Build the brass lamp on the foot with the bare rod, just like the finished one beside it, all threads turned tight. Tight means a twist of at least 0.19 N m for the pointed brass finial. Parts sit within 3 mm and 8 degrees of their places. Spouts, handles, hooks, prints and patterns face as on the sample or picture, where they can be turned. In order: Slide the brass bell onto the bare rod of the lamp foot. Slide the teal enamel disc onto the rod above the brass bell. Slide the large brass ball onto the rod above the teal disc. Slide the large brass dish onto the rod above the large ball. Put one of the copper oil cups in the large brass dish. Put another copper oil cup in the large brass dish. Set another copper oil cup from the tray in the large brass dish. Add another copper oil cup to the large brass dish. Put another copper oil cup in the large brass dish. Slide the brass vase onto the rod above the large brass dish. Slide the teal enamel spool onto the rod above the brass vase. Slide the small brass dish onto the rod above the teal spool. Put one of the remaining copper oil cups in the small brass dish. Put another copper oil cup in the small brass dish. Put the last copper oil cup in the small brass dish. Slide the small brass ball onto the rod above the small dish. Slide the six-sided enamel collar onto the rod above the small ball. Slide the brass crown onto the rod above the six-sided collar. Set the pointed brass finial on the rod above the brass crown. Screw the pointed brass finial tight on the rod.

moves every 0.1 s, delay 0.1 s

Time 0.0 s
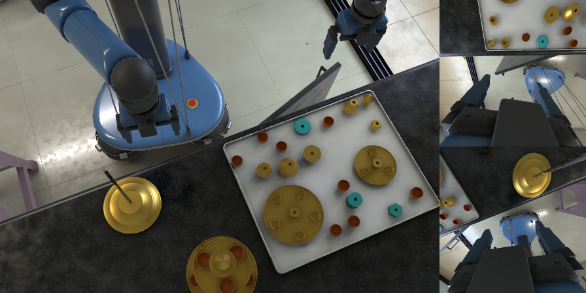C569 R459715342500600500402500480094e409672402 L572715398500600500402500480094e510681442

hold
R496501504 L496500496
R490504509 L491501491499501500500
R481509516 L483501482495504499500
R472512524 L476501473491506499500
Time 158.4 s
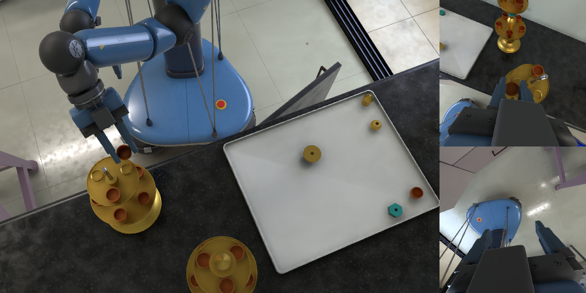C569 R409768409500600500400500491094e403727487 L446700323538576448419500442029e467700405

L473504480
L487505477
L497504480
L501502487
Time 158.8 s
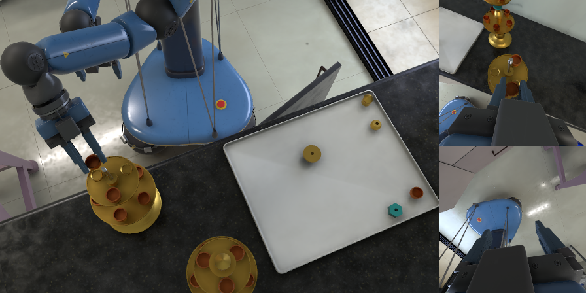C569 R408768409500600500400500491094e403727487 L433701317538576448419500442029e460690401

L502500494
hold
hold
hold
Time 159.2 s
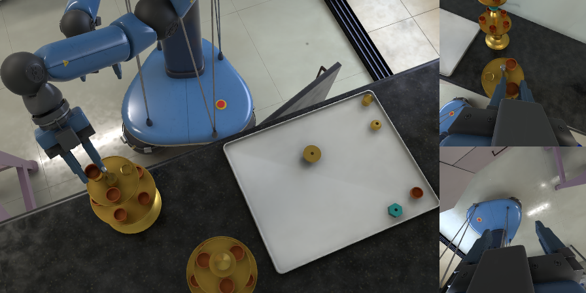C569 R409768409500600500400500491094e403727487 L434702313537577448418500442029e460688399

hold
L501503500
L500506501
L500506501
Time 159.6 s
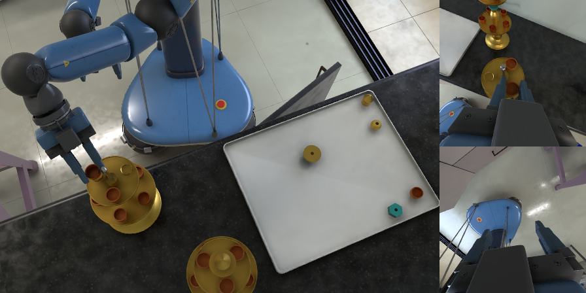C569 R409768409500600500400500491094e403727487 L434703313537577448418500442029e461688399

L500504500
L500504500
L500504500
L500503500
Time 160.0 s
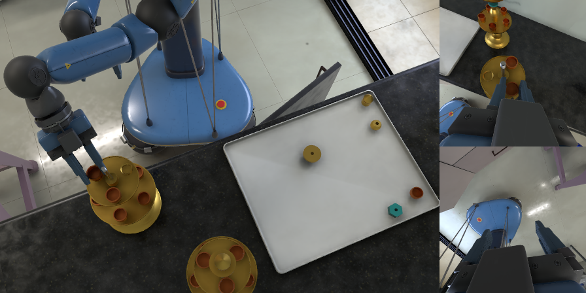C569 R409768409500600500400500491094e403727487 L434705313537577448418500442029e461689400

L500502500
hold
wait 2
L500500500500500500512
hold
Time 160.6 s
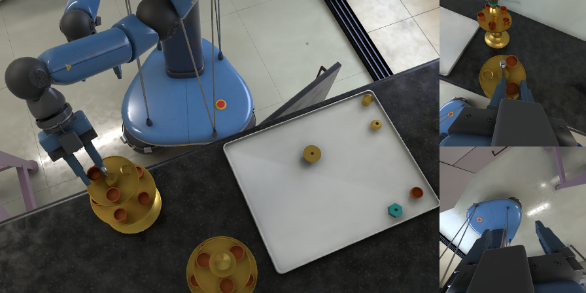C569 R409768409500600500400500491094e403727487 L434706313537577447418500442029e461690400

hold
hold
hold
hold
L501495501
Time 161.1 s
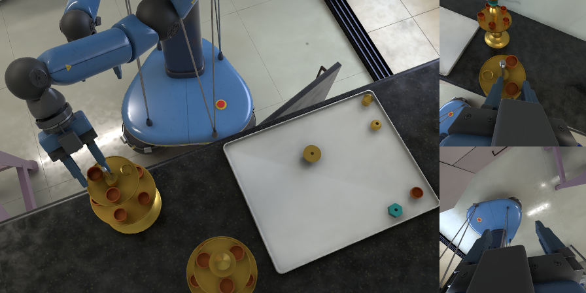C569 R409768409500600500400500491094e403727487 L434706313537577448418500442041e461689400

L500487501
L500475500
L500462500
L501454499
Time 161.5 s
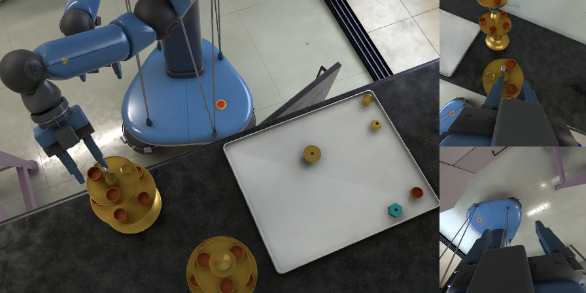C569 R409768409500600500400500491094e403727487 L434698313537577447418500442041e460687399

L503453499
L510461498
L519475497
L530491496
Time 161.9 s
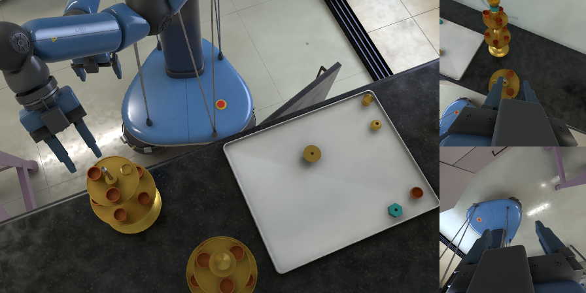C569 R409768409500600500400500491094e403727487 L437680312537577447418500442041e458678395

L542506495
L548516495
L550519495
L550520496
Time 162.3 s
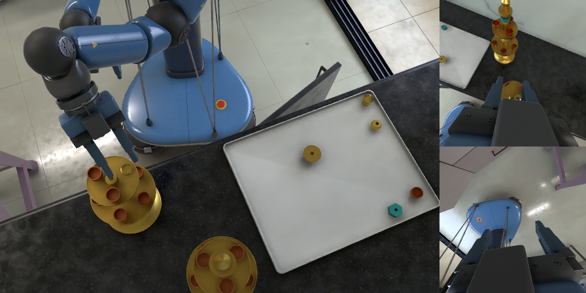C569 R409768409500600500400500491094e403727487 L455683311537577447418500442041e467686393

L550520497
L550520497
L550519497
L551519498
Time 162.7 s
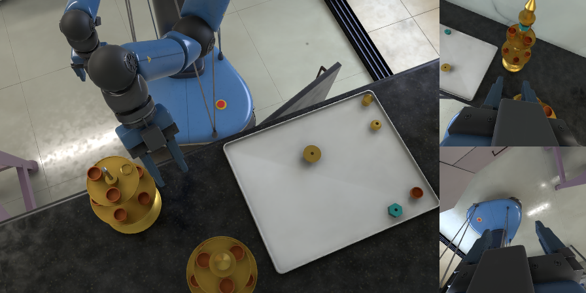C569 R409768409500600500400500491094e403727487 L477692309537577447418500442041e480699394

L551518498
L551518498
L551517498
L551517499
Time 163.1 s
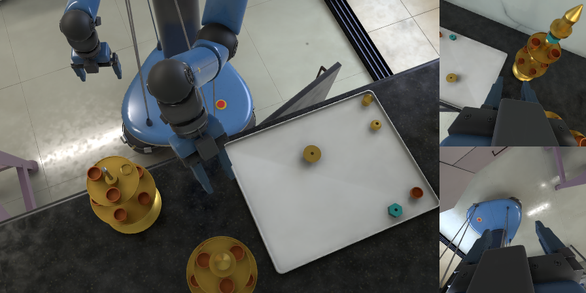C569 R409768409500600500400500491094e403727487 L500700309537577448418500442041e493707397

L551517499
L551517499
L551516499
L551516500
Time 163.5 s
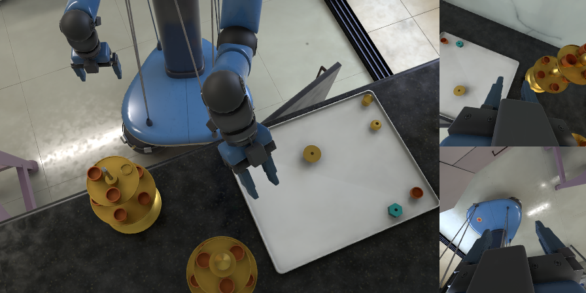C569 R409768409500600500400500491094e403727487 L522708309537577448418500442041e506713400

L551516500
L552515500
L552516501
L551516501
